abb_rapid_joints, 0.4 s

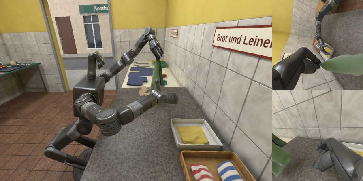R joints 117 54 -98 94 -69 31 -134, 619 -137 161, 4 77 -63, 99 4 11, 42, tips 15 19 124, 21 75 125, 4 75 125, -13 76 121, -27 78 109. L joints 134 12 -59 35 111 -99 -74, 576 71 412, 49 -15 -86, 29 96 1, 0, tips 12 -45 124, 22 -49 125, 6 -53 126, -13 -47 121, -28 -49 109. Torso joints 172. Base. Camera 381 -968 604, 1 91 -41, 100 -3 -3
T_ROB_R: MoveAbsJ [116.6,54.0,-98.1,93.8,-69.4,31.0,-133.8], vmax, fine, tool0;
T_ROB_R: g_MoveTo 41.8;
T_ROB_R: Set_thumb [14.8,18.6,124.2];
T_ROB_R: Set_index [20.9,75.3,125.1];
T_ROB_R: Set_middle [4.1,75.3,125.2];
T_ROB_R: Set_ring [-12.6,75.7,121.2];
T_ROB_R: Set_little [-27.4,77.7,109.2];
T_ROB_L: MoveAbsJ [133.6,11.8,-59.3,34.5,110.5,-99.4,-74.2], vmax, fine, tool0;
T_ROB_L: g_MoveTo 0.0;
T_ROB_L: Set_thumb [11.7,-45.4,123.5];
T_ROB_L: Set_index [22.2,-49.1,125.3];
T_ROB_L: Set_middle [5.7,-53.1,126.4];
T_ROB_L: Set_ring [-12.5,-47.4,121.1];
T_ROB_L: Set_little [-27.9,-49.2,109.1];
Set_torso [171.8];
Set_base [0.0,0.0,0.0];

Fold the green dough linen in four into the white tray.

T_ROB_R: MoveAbsJ [115.6,52.8,-96.2,91.2,-66.3,32.9,-136.9], vmax, fine, tool0;
T_ROB_R: g_MoveTo 36.0;
T_ROB_R: Set_thumb [14.8,23.6,124.3];
T_ROB_R: Set_index [20.9,71.3,125.1];
T_ROB_R: Set_middle [4.1,70.3,125.2];
T_ROB_R: Set_ring [-12.6,71.7,121.2];
T_ROB_R: Set_little [-27.4,72.7,109.2];
T_ROB_L: MoveAbsJ [133.6,11.8,-59.3,34.4,110.5,-99.4,-74.3], vmax, fine, tool0;
T_ROB_L: g_MoveTo 0.1;
T_ROB_L: Set_thumb [19.3,-77.8,105.7];
T_ROB_L: Set_index [18.3,-29.3,116.0];
T_ROB_L: Set_middle [5.1,-40.7,119.9];
T_ROB_L: Set_ring [-12.5,-47.3,121.1];
T_ROB_L: Set_little [-27.9,-49.1,109.1];
Set_base [0.0,-0.1,0.0];
